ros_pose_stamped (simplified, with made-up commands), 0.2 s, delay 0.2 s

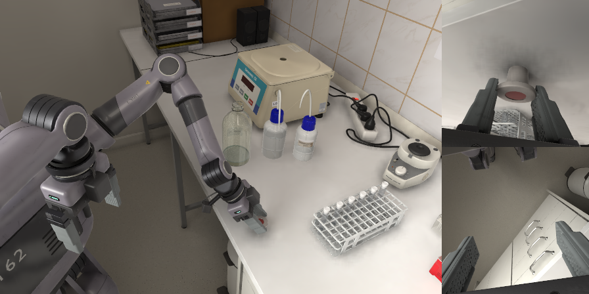R 275 47 314, 0 0 -100, 0 100 0, 94. L 497 368 35, 55 15 -82, -26 97 0, 42. Camera 611 -214 778, -28 72 -64, 93 37 0
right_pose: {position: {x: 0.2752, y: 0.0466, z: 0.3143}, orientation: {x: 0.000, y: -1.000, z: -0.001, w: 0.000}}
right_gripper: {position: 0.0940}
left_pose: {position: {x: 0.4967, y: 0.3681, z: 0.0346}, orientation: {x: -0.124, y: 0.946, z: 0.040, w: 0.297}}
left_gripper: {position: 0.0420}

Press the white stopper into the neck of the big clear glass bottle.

left_pose: {position: {x: 0.4796, y: 0.3937, z: 0.1044}, orientation: {x: -0.161, y: 0.940, z: 0.050, w: 0.296}}
left_gripper: {position: 0.0320}
